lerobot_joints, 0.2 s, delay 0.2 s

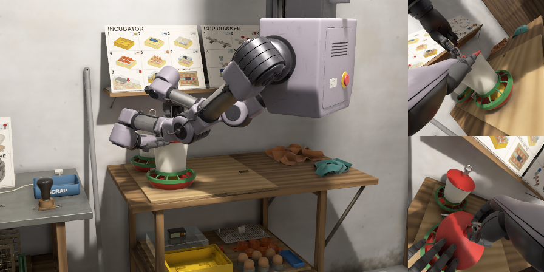R joints 47 -17 61 -48 -95 65, 655 -208 256, 0 0 -100, 44 -90 0, 19, tips 16 29 124, 22 62 124, 5 64 125, -12 43 56, -28 40 50. L joints 47 -14 44 54 -74 -86, 637 -74 147, 14 -46 -88, -5 88 -47, 29, tips 55 -104 74, 30 -142 98, 5 -154 101, -20 -145 97, -44 -122 85. Torso joints 547. Base. Camera -566 1372 641, 54 -81 -21, -83 -56 0
{"right_j1.pos": 46.6, "right_j2.pos": -17.4, "right_j3.pos": 61.0, "right_j4.pos": -47.8, "right_j5.pos": -94.6, "right_j6.pos": 65.1, "right_grip.pos": 20, "right_thumb_x.pos": 15.7, "right_thumb_y.pos": 29.1, "right_thumb_z.pos": 124.4, "right_index_x.pos": 21.8, "right_index_y.pos": 61.7, "right_index_z.pos": 123.9, "right_middle_x.pos": 5.0, "right_middle_y.pos": 64.4, "right_middle_z.pos": 124.9, "right_ring_x.pos": -11.8, "right_ring_y.pos": 42.7, "right_ring_z.pos": 55.7, "right_little_x.pos": -27.7, "right_little_y.pos": 40.1, "right_little_z.pos": 50.5, "left_j1.pos": 47.1, "left_j2.pos": -14.0, "left_j3.pos": 44.3, "left_j4.pos": 53.7, "left_j5.pos": -73.8, "left_j6.pos": -86.1, "left_grip.pos": 30, "left_thumb_x.pos": 55.5, "left_thumb_y.pos": -104.2, "left_thumb_z.pos": 74.1, "left_index_x.pos": 30.2, "left_index_y.pos": -142.5, "left_index_z.pos": 97.7, "left_middle_x.pos": 5.0, "left_middle_y.pos": -153.8, "left_middle_z.pos": 101.4, "left_ring_x.pos": -20.1, "left_ring_y.pos": -144.9, "left_ring_z.pos": 97.3, "left_little_x.pos": -44.2, "left_little_y.pos": -121.7, "left_little_z.pos": 85.1, "t1.pos": 547.2, "forward.pos": 0.0, "left.pos": 0.0, "turn_left.pos": 0.0}

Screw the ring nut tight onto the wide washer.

{"right_j1.pos": 50.5, "right_j2.pos": -14.8, "right_j3.pos": 59.3, "right_j4.pos": -39.8, "right_j5.pos": -97.3, "right_j6.pos": 62.6, "right_grip.pos": 40, "right_thumb_x.pos": 14.8, "right_thumb_y.pos": 20.1, "right_thumb_z.pos": 123.8, "right_index_x.pos": 22.8, "right_index_y.pos": 72.7, "right_index_z.pos": 124.9, "right_middle_x.pos": 5.0, "right_middle_y.pos": 72.4, "right_middle_z.pos": 124.9, "right_ring_x.pos": -11.5, "right_ring_y.pos": 40.1, "right_ring_z.pos": 65.2, "right_little_x.pos": -27.5, "right_little_y.pos": 38.2, "right_little_z.pos": 58.0, "left_j1.pos": 46.5, "left_j2.pos": -15.0, "left_j3.pos": 43.8, "left_j4.pos": 47.6, "left_j5.pos": -73.3, "left_j6.pos": -84.2, "left_grip.pos": 14, "left_thumb_x.pos": 55.5, "left_thumb_y.pos": -104.5, "left_thumb_z.pos": 74.3, "left_index_x.pos": 28.2, "left_index_y.pos": -128.4, "left_index_z.pos": 110.7, "left_middle_x.pos": 5.0, "left_middle_y.pos": -124.8, "left_middle_z.pos": 124.0, "left_ring_x.pos": -20.1, "left_ring_y.pos": -144.3, "left_ring_z.pos": 97.5, "left_little_x.pos": -44.2, "left_little_y.pos": -121.7, "left_little_z.pos": 85.1, "t1.pos": 546.2, "forward.pos": 0.0, "left.pos": 0.1, "turn_left.pos": 0.0}
